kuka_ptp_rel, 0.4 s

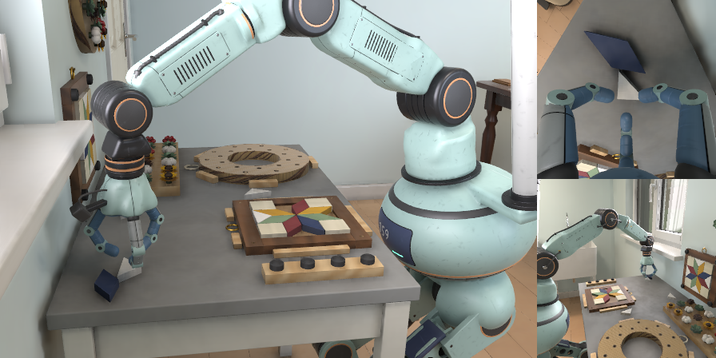R joints -15 46 65 -8 60 98, 593 143 31, 1 -8 -100, 18 -98 8, 37, tips 0 -27 133, 23 13 133, -23 13 133. Torso joints 167. Base. Camera 597 993 443, -26 -91 -32, -96 27 1

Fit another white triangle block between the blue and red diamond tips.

PTP_REL {A1 1.29, A2 -0.92, A3 3.02, A4 3.89, A5 -4.57, A6 -11.33}
GRIP(37.1)
